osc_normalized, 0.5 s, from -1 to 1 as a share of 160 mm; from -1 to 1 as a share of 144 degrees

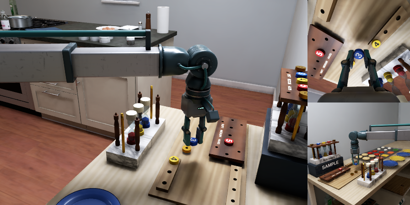R 787 386 83, 0 0 -100, -74 -67 0, 26. Base. Camera 936 -220 488, -37 82 -43, 91 42 1

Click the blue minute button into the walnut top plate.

[0.257, 0.659, 0.001, 0.000, 0.000, 0.000, 0.68, 0.000, 0.000, 0.000]
